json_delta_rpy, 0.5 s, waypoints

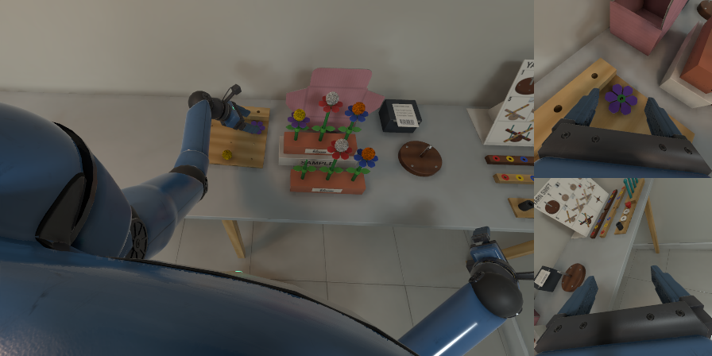R 453 -431 962, 71 -41 -57, -65 -70 -30, 94. L 679 340 865, 52 -49 -70, -68 -73 0, 81. Base. Camera 91 26 1604, 45 19 -87, 39 -92 0

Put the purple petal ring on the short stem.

{"right": {"position": {"x": 0.1, "y": -0.3, "z": -0.1}}, "left": {"position": {"x": 16.0, "y": -15.0, "z": -32.7}, "rotation": {"roll": 0.2, "pitch": 0.1, "yaw": -0.8}, "grip": 0.81}, "base": {"forward": -0.1, "left": 0.4, "turn_left": 0.0}}
